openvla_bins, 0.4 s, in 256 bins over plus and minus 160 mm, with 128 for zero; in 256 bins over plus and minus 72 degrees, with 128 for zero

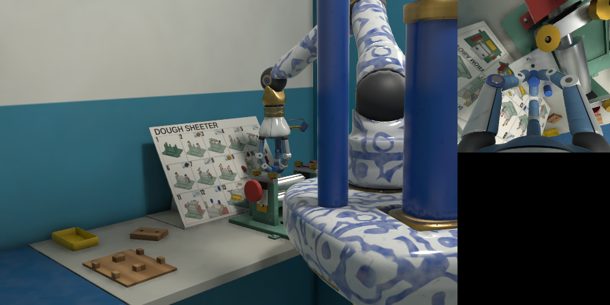R 134 44 1495, 3 99 15, -31 15 -94, 15, tips 0 -15 146, 13 7 146, -14 8 146. Base. Camera 407, -3 -99 -15

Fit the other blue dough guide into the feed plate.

129 134 130 128 128 128 0 128 128 128 128 130 128 128 128 128 128 128 128
